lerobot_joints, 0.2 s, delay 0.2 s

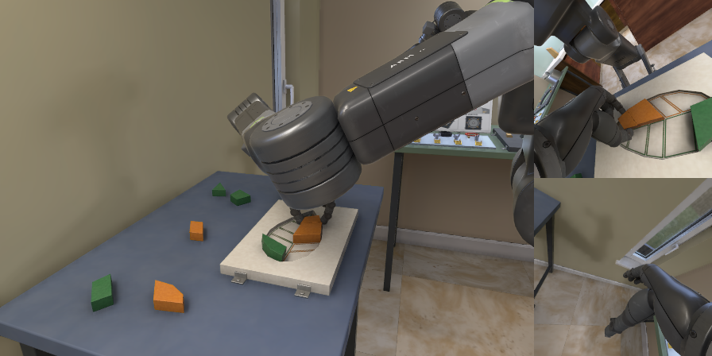R joints 121 110 -109 134 -112 74 -143, 313 -430 1068, 0 0 -100, 98 -17 0, 96, tips 15 -12 123, 21 106 124, 4 106 125, -13 107 122, -28 104 102. L joints 57 35 -69 90 101 -101 -107, 345 150 891, -4 -3 -100, 94 35 -5, 19, tips 14 -22 125, 15 -67 125, 6 -45 63, -10 -43 56, -22 -42 50. Torso joints 361. Camera 84 748 1201, 49 -81 -33, -86 -51 -3
{"right_j1.pos": 121.1, "right_j2.pos": 109.6, "right_j3.pos": -109.2, "right_j4.pos": 134.4, "right_j5.pos": -112.0, "right_j6.pos": 73.9, "right_j7.pos": -143.1, "right_grip.pos": 100, "right_thumb_x.pos": 14.9, "right_thumb_y.pos": -12.0, "right_thumb_z.pos": 123.1, "right_index_x.pos": 21.1, "right_index_y.pos": 105.6, "right_index_z.pos": 124.2, "right_middle_x.pos": 3.9, "right_middle_y.pos": 106.3, "right_middle_z.pos": 125.3, "right_ring_x.pos": -12.5, "right_ring_y.pos": 106.7, "right_ring_z.pos": 121.6, "right_little_x.pos": -28.1, "right_little_y.pos": 104.4, "right_little_z.pos": 102.2, "left_j1.pos": 56.5, "left_j2.pos": 35.4, "left_j3.pos": -69.5, "left_j4.pos": 89.9, "left_j5.pos": 101.1, "left_j6.pos": -101.5, "left_j7.pos": -106.5, "left_grip.pos": 19, "left_thumb_x.pos": 13.9, "left_thumb_y.pos": -22.1, "left_thumb_z.pos": 124.6, "left_index_x.pos": 15.0, "left_index_y.pos": -67.0, "left_index_z.pos": 125.0, "left_middle_x.pos": 6.2, "left_middle_y.pos": -44.7, "left_middle_z.pos": 62.6, "left_ring_x.pos": -10.3, "left_ring_y.pos": -42.9, "left_ring_z.pos": 55.5, "left_little_x.pos": -22.1, "left_little_y.pos": -42.0, "left_little_z.pos": 50.5, "t1.pos": 361.4}

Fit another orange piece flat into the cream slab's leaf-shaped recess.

{"right_j1.pos": 121.1, "right_j2.pos": 109.6, "right_j3.pos": -109.2, "right_j4.pos": 134.3, "right_j5.pos": -112.0, "right_j6.pos": 73.9, "right_j7.pos": -143.2, "right_grip.pos": 100, "right_thumb_x.pos": 14.9, "right_thumb_y.pos": -12.0, "right_thumb_z.pos": 123.1, "right_index_x.pos": 21.1, "right_index_y.pos": 105.6, "right_index_z.pos": 124.3, "right_middle_x.pos": 3.9, "right_middle_y.pos": 106.3, "right_middle_z.pos": 125.3, "right_ring_x.pos": -12.6, "right_ring_y.pos": 106.7, "right_ring_z.pos": 121.6, "right_little_x.pos": -28.2, "right_little_y.pos": 104.3, "right_little_z.pos": 102.2, "left_j1.pos": 56.4, "left_j2.pos": 35.4, "left_j3.pos": -69.6, "left_j4.pos": 89.9, "left_j5.pos": 101.0, "left_j6.pos": -101.4, "left_j7.pos": -106.5, "left_grip.pos": 29, "left_thumb_x.pos": 13.9, "left_thumb_y.pos": -17.0, "left_thumb_z.pos": 123.6, "left_index_x.pos": 15.1, "left_index_y.pos": -77.0, "left_index_z.pos": 125.3, "left_middle_x.pos": 6.2, "left_middle_y.pos": -43.7, "left_middle_z.pos": 68.6, "left_ring_x.pos": -10.2, "left_ring_y.pos": -40.8, "left_ring_z.pos": 61.1, "left_little_x.pos": -21.6, "left_little_y.pos": -40.4, "left_little_z.pos": 55.1, "t1.pos": 361.4}
